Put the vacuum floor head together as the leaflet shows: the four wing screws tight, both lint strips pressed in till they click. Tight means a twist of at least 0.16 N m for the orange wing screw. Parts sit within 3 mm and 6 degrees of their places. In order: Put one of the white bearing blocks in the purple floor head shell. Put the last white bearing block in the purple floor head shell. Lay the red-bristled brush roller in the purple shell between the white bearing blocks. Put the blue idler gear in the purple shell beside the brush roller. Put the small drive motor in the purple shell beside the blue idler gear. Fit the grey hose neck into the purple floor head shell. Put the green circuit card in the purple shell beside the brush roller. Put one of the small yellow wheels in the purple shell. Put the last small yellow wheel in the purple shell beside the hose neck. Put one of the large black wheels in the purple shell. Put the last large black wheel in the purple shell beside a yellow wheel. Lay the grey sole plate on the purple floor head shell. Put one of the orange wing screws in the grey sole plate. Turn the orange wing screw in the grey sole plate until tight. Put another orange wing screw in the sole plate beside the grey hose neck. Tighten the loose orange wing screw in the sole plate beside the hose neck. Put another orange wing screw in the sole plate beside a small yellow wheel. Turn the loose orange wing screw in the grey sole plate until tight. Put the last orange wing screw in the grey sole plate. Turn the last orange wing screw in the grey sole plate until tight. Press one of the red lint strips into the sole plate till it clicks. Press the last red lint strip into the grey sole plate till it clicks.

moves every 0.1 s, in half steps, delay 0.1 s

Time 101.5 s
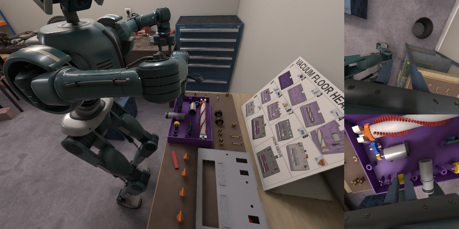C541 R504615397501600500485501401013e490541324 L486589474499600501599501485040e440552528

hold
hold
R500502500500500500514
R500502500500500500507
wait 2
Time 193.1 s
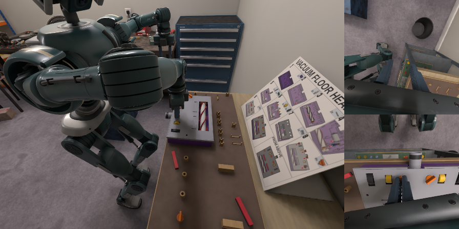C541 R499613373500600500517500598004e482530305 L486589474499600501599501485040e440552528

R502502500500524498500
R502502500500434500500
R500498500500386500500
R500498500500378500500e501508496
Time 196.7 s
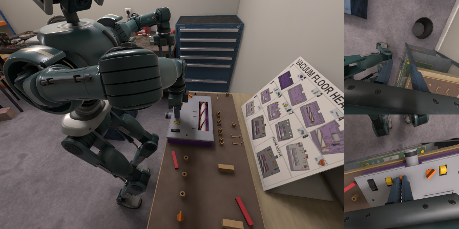C541 R499613373500600500493500600004e482530305 L486589474499600501599501485040e440552528

R500500500498378500500
R500500500500378500500
R500500500500378500500e500508498
R500500500500376500500
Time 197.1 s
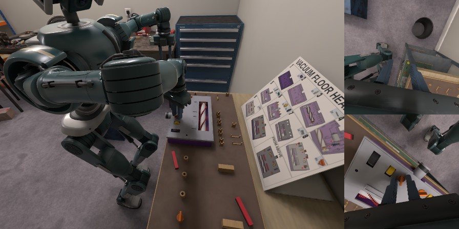C541 R499613373501600500425501566026e482532304 L486589474499600501599501485040e440552528

R500500500498376502500
R500500500498376502500
R500500500500378500500e500506498
R500500500500378500472
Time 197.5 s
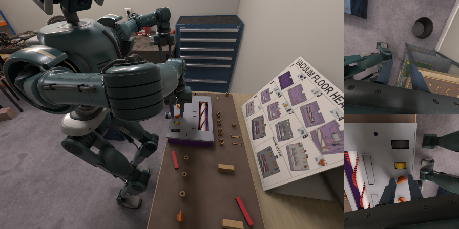C541 R499613373500600499402500481028e482534304 L486589474499600501599501485040e440552528

R500500500500380500500
R500502500500394500500
R500502500500476500500
R500502500500566500500e501492506
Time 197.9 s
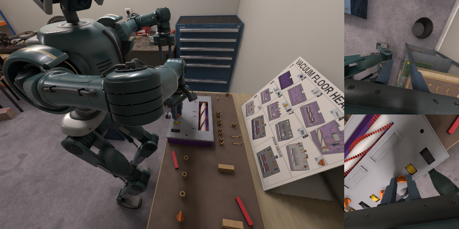C541 R499613373501600500439500421023e482536303 L486589474499600501599501485040e440552528

R500502500500614500500
R500502500500622500500
R500502500500624500500
R500502500502626500500e499490504
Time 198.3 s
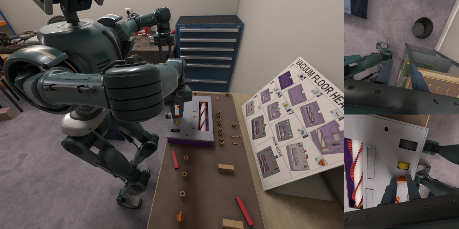C541 R499613373500600499400500494023e482534304 L486589474499600501599501485040e440552528

R500502500502624498500
R500502500500622498500
R500502500500622500500
R500502500500622500500e499488504
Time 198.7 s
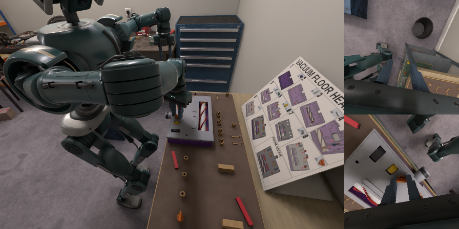C541 R499613373500600500426501568023e482533304 L486589474499600501599501485040e440552528

R500502500500622500500
R500500500502622498500
R500500500502624498500e498486508
R500500502502606500515
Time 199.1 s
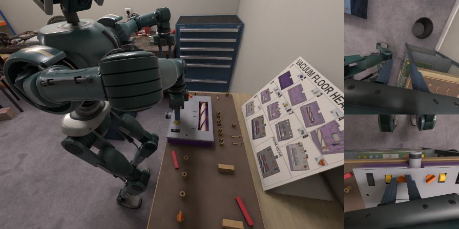C541 R499613373501600500506500600023e482530305 L486589474499600501599501485040e440552528

R500500502500524500505
R500500500500432500500
R500500500500386500500
R500500498500376500500e501510496
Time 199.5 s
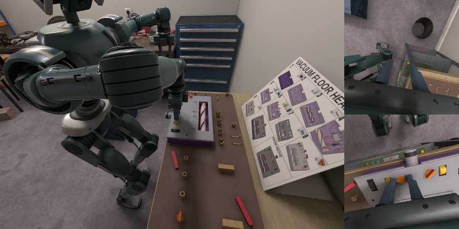C541 R499613373501600500493500600028e482531305 L486589474499600501599501485040e440552528

R500500500498378500500
R500500500498376500500
R500502500500378502500
R500500498500378502500e500510498
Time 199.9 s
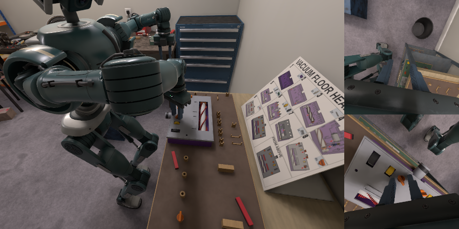C541 R499613373500600499418501557028e482533304 L486589474499600501599501485040e440552528

R500500500500376500500
R500500500500378500500
R500500500498378500500e500506498
R502500500498378500472
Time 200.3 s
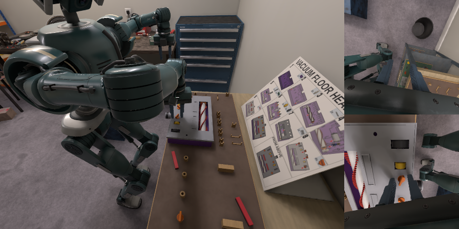C541 R499613373500600500402500482028e482535303 L486589474499600501599501485040e440552528

R500500500500378500500
R500500500500386502500e500504498
R500500500500426500500
hold
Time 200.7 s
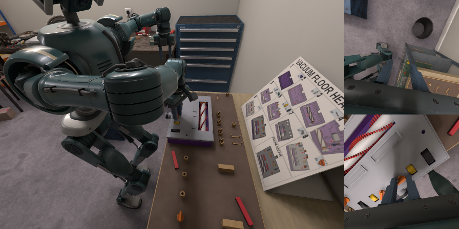C541 R499613373501600499448500415022e482536303 L486589474499600501599501485040e440552528

R500500500500496500500
hold
hold
R500500500500550500500
R500500500500600500500
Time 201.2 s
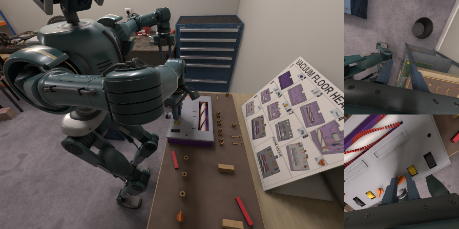C541 R499613373501600500449500414022e482536303 L486589474499600501599501485040e440552528

R500500500500620500500e500490502
R500500500502622500500
R500500500502624498500
R500500500502622498500
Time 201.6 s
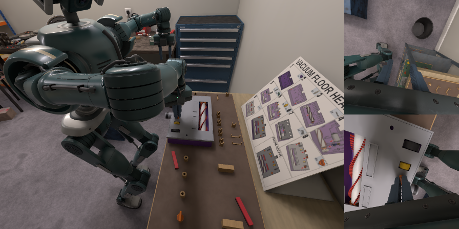C541 R499613373500600499401500484004e482534304 L486589474499600501599501485040e440552528

R500500500502624500500e499486506
R500500500502624500500
R500500500500622498500
R500500500500622498500
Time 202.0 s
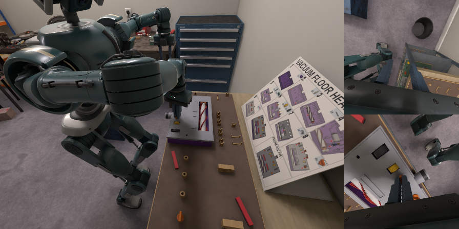C541 R499613373500600499426501568004e482532305 L486589474499600501599501485040e440552528

R500500500502620498500
R500500500502624498500
R500500500500624498500e499484506
R500500500500608498524
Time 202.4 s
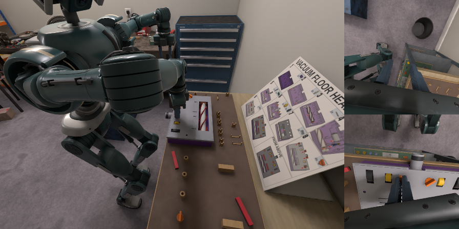C541 R499613373500600500507500600004e482530305 L486589474499600501599501485040e440552528

R500500500500524498500
R500500500500436500500
R500500500498390500500
R502500500498382500477e502508500
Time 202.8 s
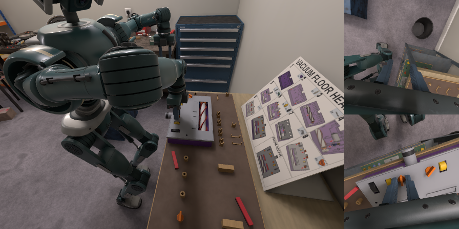C541 R499613373500600500506500600027e482531305 L486589474499600501599501485040e440552528

R500500500500380500500
R500500500500396500500
R500500500500476500500
R500500500500564500500e499488504
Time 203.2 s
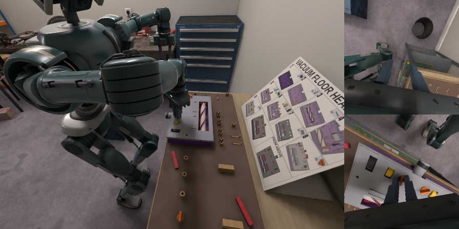C541 R499613373501600500438501579008e482532304 L486589474499600501599501485040e440552528

R500500500500610500500
R500500500500620500500
R500500500502620498500
R500500502500606498524
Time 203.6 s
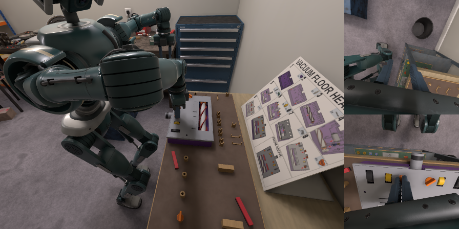C541 R499613373500600499507501600004e482530305 L486589474499600501599501485040e440552528

R500500502500522500500
R500500500500440500500e500502500
R500502498500436500500
R500500498500472500500
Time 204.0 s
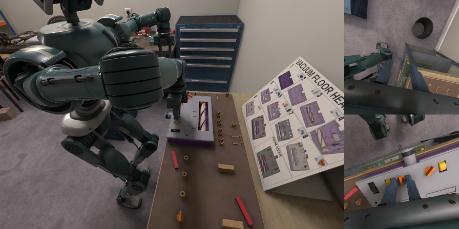C541 R499613373500600500518500598027e482530305 L486589474499600501599501485040e440552528

hold
hold
R500500500500450500500
R500500500498400500500
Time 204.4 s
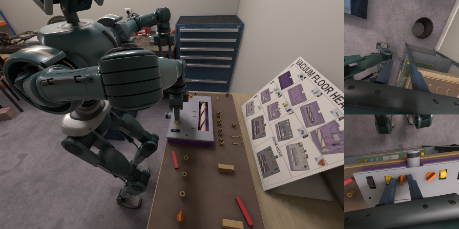C541 R499613373500600500502500600028e482531305 L486589474499600501599501485040e440552528

R500500500498380500500e501508496
R500500500500378500500
R500500500500378500500
R500502500500376500500e500508498
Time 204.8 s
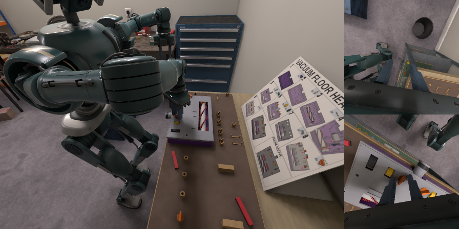C541 R499613373501600499433501574028e482532304 L486589474499600501599501485040e440552528

R500500500500376500500
R500500500498378500500
R500500500498378502500
R500500500498376502472e502506500
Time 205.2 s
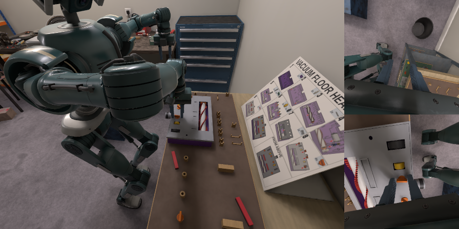C541 R499613373501600499402501482028e482535303 L486589474499600501599501485040e440552528

R500500500500376500500
R500500500500392500500
R500500500500478500500
R500502500500568500500e501490506
